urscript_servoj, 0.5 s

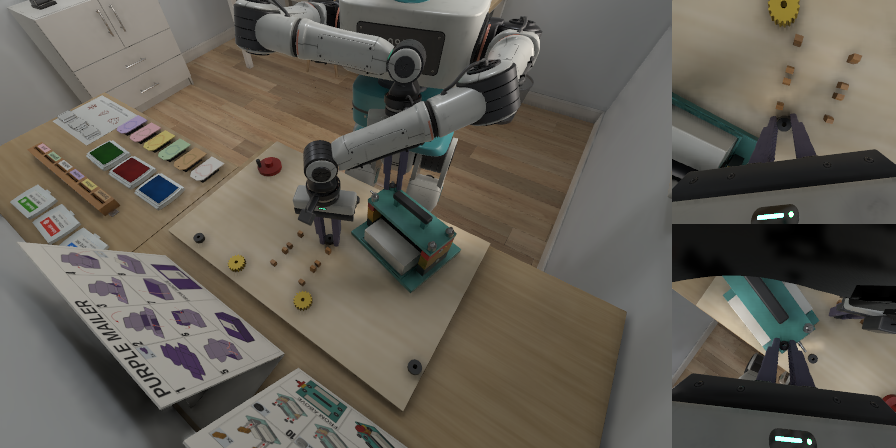R joints 108 1 -94 100 -84 81 -99, 380 88 150, 20 7 -98, 30 -95 0, 17. L joints 102 -1 -118 66 -67 70 73, 513 -21 34, 0 0 -100, 22 -97 0, 24. Torso joints 308. Base. Camera 877 203 681, -52 -29 -81, -42 91 -5
servoj([1.8935, 0.0219, -1.6391, 1.7414, -1.4743, 1.4202, -1.7316]) # right
rq_move(222) # right
servoj([1.7779, -0.0192, -2.0579, 1.1555, -1.1651, 1.2226, 1.2777]) # left
rq_move(207) # left
set_torso([0.308])
set_base([0.000, 0.000, 0.0000])

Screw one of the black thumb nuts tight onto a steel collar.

servoj([1.8913, 0.0165, -1.6421, 1.7341, -1.4706, 1.4236, -1.7356]) # right
rq_move(200) # right
servoj([1.8524, -0.0037, -2.0118, 1.1671, -1.1268, 1.2968, 1.2721]) # left
rq_move(254) # left
set_base([0.000, 0.000, 0.0001])
